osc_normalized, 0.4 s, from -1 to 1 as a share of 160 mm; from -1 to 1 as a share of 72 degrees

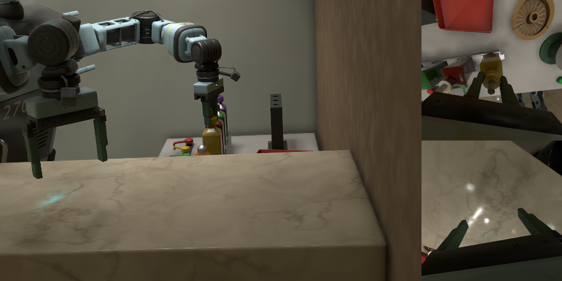R 551 -420 359, 0 1 -100, -50 -86 0, 110. L 408 448 193, 0 1 -100, -3 -100 -1, 36. Base. Camera 1243 -1279 705, -42 86 -29, 91 42 -7

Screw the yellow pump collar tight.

[0.000, 0.000, 0.000, 0.000, 0.000, 0.000, -1.00, -0.001, 0.003, -0.003, -0.007, 0.001, -0.687, 0.42, 0.000, 0.000, 0.000]
